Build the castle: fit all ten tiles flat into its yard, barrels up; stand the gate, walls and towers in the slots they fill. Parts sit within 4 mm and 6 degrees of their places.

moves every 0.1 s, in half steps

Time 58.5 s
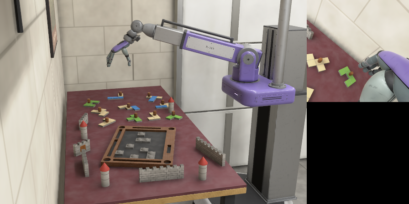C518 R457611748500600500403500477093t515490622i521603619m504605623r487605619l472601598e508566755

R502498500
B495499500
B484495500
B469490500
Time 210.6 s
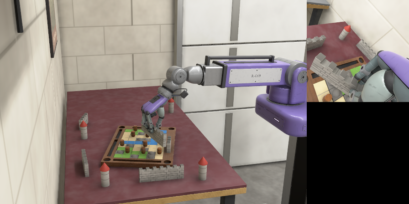C518 R504639582500600500411500455009t515534622i524558622m506558623r492528564l483531556e548590607

B542492500
B533493500
B523495501
B512498501
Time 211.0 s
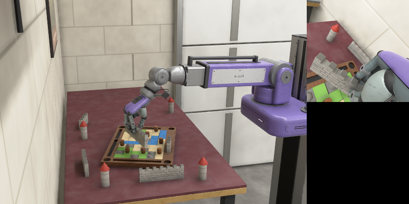C518 R486639582500600500411500455009t515534622i524558622m506558623r492528564l483531556e534590606

hold
hold
hold
hold
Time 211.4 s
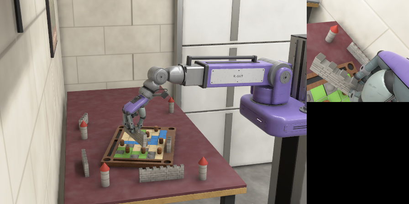C518 R486639581500600500411500455009t515534622i524558622m506558623r492528564l483531556e532590606

R500498500500496502500
R502498499500490502500
R503500495499480504500
R505502489499472506500
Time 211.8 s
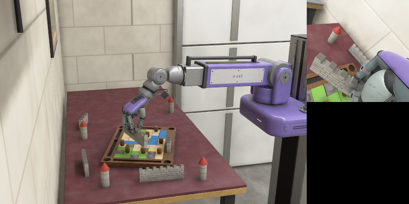C518 R486639580498600500414499449009t515534622i524558622m506558623r492528564l483531556e532591607

R506506483498462508500
R509508478496454507500
R508510473496450507500
R509510469494448509500
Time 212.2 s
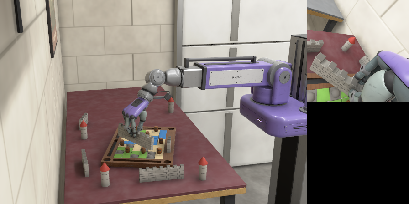C518 R487641576493600498433494426009t515534622i524557622m506558623r492528564l483531556e530593608

R509514469492446508500
R509516471492448508500
R506518475492450506500
R506518477493452504500
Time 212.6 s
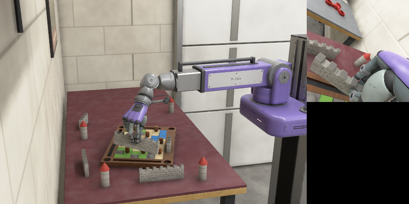C518 R488644569490599490465487407009t515534622i524557622m506558623r492528564l483531556e524598609

R504522484493460504500
R504522491493470503500
R503522497496484501500
R502520500
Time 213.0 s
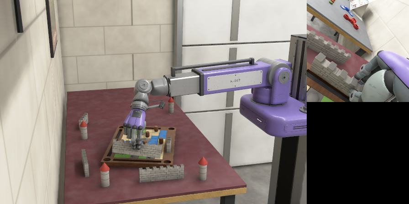C518 R489649566490598484486483403009t515534622i524557622m506558623r492528564l483531556e518603609

R501512502
hold
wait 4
R500498502
hold
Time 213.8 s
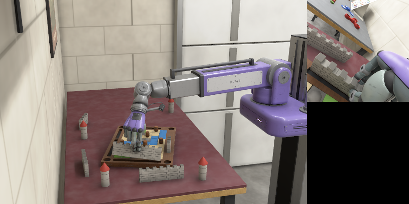C518 R489651566490598484486483402009t515534622i524557622m506558623r492528564l483531556e518605609

hold
hold
R500502500
R500508500502500499500
R502508500
